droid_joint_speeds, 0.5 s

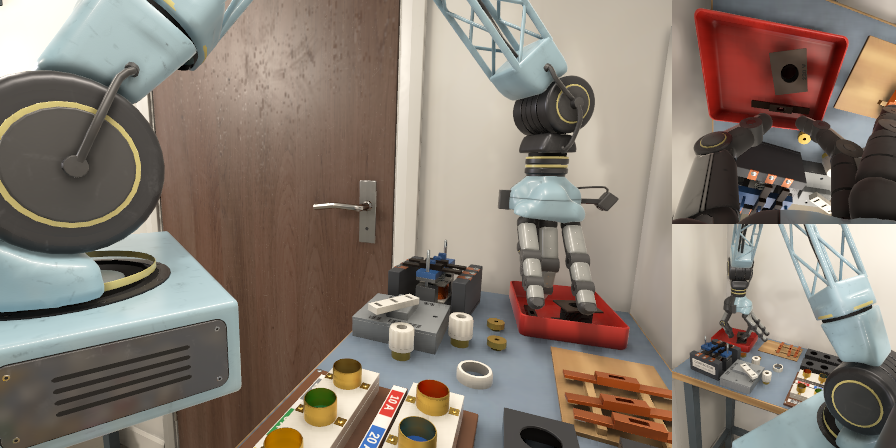R joints -11 33 -24 108 18 43 114, 677 -80 68, -2 -1 -100, -73 -69 2, 31, tips 0 -28 176, 30 123 158, 0 26 178, -30 125 157. Torso joints 480. Camera 88 -397 264, 53 83 -17, 84 -54 0

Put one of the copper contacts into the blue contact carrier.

[0.30, -0.12, 0.32, 0.12, -0.29, -0.12, -1.26, 0.80, 0.000, 0.000, 0.000, 0.000, 0.000, 0.000, 0.000, 0.000, 0.000, 0.000, 0.000, 0.000, 0.000]
